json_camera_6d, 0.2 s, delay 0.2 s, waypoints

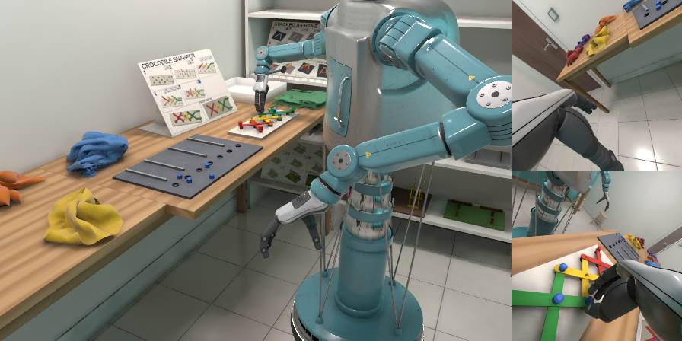R 24 -262 1843, 0 91 41, -27 39 -88, 15, tips 15 32 124, 24 61 126, 6 62 125. L 79 166 952, 0 91 41, 99 -6 13, 96, tips 15 12 123, 21 -106 124, 4 -106 125. Base. Camera 569, 0 -91 -41
{"right": {"position": [0.024, -0.262, 1.843], "rotation": [0.963, 0.109, -0.248, -0.271, 0.391, -0.880], "gripper": 0.015, "thumb": [0.015, 0.032, 0.124], "index": [0.024, 0.061, 0.126], "middle": [0.006, 0.062, 0.125]}, "left": {"position": [0.079, 0.166, 0.952], "rotation": [-0.144, -0.405, 0.903, 0.990, -0.062, 0.130], "gripper": 0.096, "thumb": [0.015, 0.012, 0.123], "index": [0.021, -0.106, 0.124], "middle": [0.004, -0.106, 0.125]}, "base": [0.000, 0.000, 0.000]}

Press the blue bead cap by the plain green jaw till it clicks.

{"right": {"position": [0.024, -0.262, 1.843], "rotation": [0.962, 0.108, -0.249, -0.272, 0.398, -0.876], "gripper": 0.000, "thumb": [0.015, 0.039, 0.124], "index": [0.024, 0.051, 0.126], "middle": [0.006, 0.053, 0.126]}, "left": {"position": [0.079, 0.166, 0.952], "rotation": [-0.143, -0.405, 0.903, 0.990, -0.061, 0.130], "gripper": 0.096, "thumb": [0.015, 0.012, 0.123], "index": [0.021, -0.106, 0.124], "middle": [0.004, -0.106, 0.125]}, "base": [0.000, 0.001, 0.000]}
